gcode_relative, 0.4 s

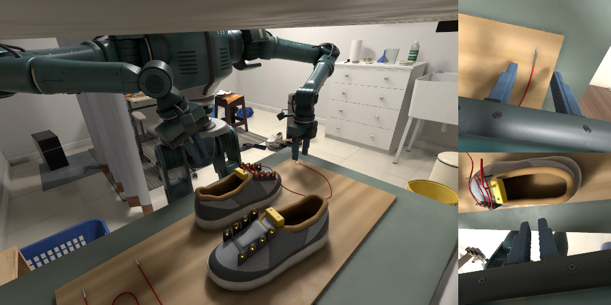R 350 -152 185, -1 35 -94, 16 -92 -35, 12. L 319 250 49, -1 0 -100, -12 99 0, 48. Base. Camera 832 -354 447, -77 46 -45, 53 85 -6

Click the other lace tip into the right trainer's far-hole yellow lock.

T2 G91 G1 X0.8 Y0.1 Z-2.7 A0.0 B0.0 C0.0 S14.6
